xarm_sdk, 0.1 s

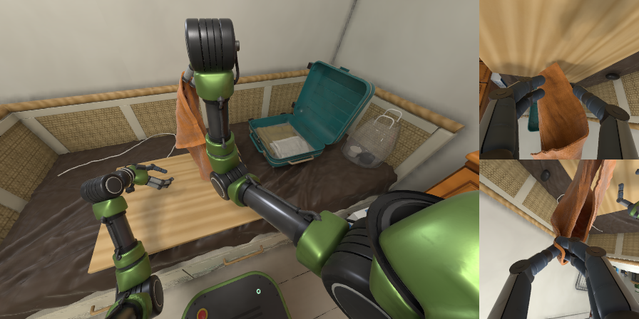R 639 -46 547, 70 34 -63, -67 62 -40, 0, tips 0 -5 145, 12 4 146, -12 7 148. L 607 143 180, 27 -67 -69, 95 31 7, 42, tips 0 30 145, 12 -29 147, -12 -29 147. Base. Head -18 46. Camera 110 -24 722, 66 -21 -72, -31 -95 0
right.set_servo_cartesian([638.8, -46.4, 546.8, -147.3, 41.6, -109.8])
right.set_gripper_position(0)
right.move_thumb(0.0, -4.8, 144.8)
right.move_index(11.5, 4.2, 146.5)
right.move_middle(-11.5, 7.2, 147.5)
left.set_servo_cartesian([606.7, 143.5, 179.9, 174.0, 45.8, 104.1])
left.set_gripper_position(285)
left.move_thumb(0.0, 30.0, 145.2)
left.move_index(11.5, -29.4, 146.8)
left.move_middle(-11.5, -29.5, 146.5)
base.move(0.0, 0.0, 0.0)
head.move(-17.9, 46.0)

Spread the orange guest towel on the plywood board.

right.set_servo_cartesian([638.7, -46.4, 547.0, -147.3, 41.6, -109.9])
right.move_thumb(0.0, 22.9, 126.8)
right.move_index(11.5, -19.0, 133.7)
right.move_middle(-11.5, -18.0, 133.3)
left.set_gripper_position(283)
left.move_thumb(0.0, 29.8, 145.2)
left.move_index(11.5, -29.3, 146.9)
left.move_middle(-11.5, -29.9, 146.6)
base.move(0.0, 0.2, 0.0)
